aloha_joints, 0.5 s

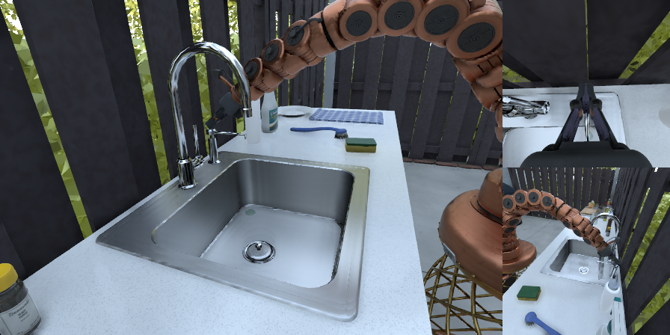R joints 21 13 -16 18 -123 -6 -35, 831 -20 1042, 78 0 -63, 0 -100 0, 0. Torso joints 569. Camera 375 699 1261, 38 -83 -41, -92 -39 -5
[0.358, 0.221, -0.285, 0.321, -2.150, -0.105, -0.610, 0.00, 0.569]

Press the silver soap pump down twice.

[0.446, 0.212, -0.334, 0.291, -2.238, -0.145, -0.446, 0.00, 0.569]
